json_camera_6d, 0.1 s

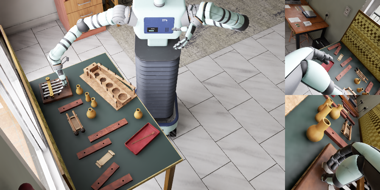R -532 -78 1974, 0 64 77, 37 72 -59, 19, tips 13 24 105, 18 55 105, 4 56 106. L 161 -286 1444, -85 19 49, -6 -96 25, 81, tips 13 10 103, 18 -89 104, 3 -89 105. Base. Camera 1535, -1 -62 -78
{"right": {"position": [-0.532, -0.078, 1.974], "rotation": [0.931, -0.284, 0.230, 0.366, 0.716, -0.594], "gripper": 0.019, "thumb": [0.013, 0.024, 0.105], "index": [0.018, 0.055, 0.105], "middle": [0.004, 0.056, 0.106]}, "left": {"position": [0.161, -0.286, 1.444], "rotation": [-0.523, -0.184, -0.832, -0.065, -0.965, 0.254], "gripper": 0.081, "thumb": [0.013, 0.010, 0.103], "index": [0.018, -0.089, 0.104], "middle": [0.003, -0.089, 0.105]}, "base": [0.000, 0.000, 0.000]}

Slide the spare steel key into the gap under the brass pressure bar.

{"right": {"position": [-0.531, -0.078, 1.974], "rotation": [0.931, -0.280, 0.236, 0.366, 0.715, -0.596], "gripper": 0.020, "thumb": [0.013, 0.023, 0.105], "index": [0.018, 0.056, 0.105], "middle": [0.004, 0.056, 0.105]}, "left": {"position": [0.161, -0.286, 1.444], "rotation": [-0.523, -0.184, -0.832, -0.065, -0.965, 0.254], "gripper": 0.081, "thumb": [0.013, 0.010, 0.103], "index": [0.018, -0.089, 0.104], "middle": [0.003, -0.089, 0.105]}, "base": [0.000, 0.000, 0.000]}
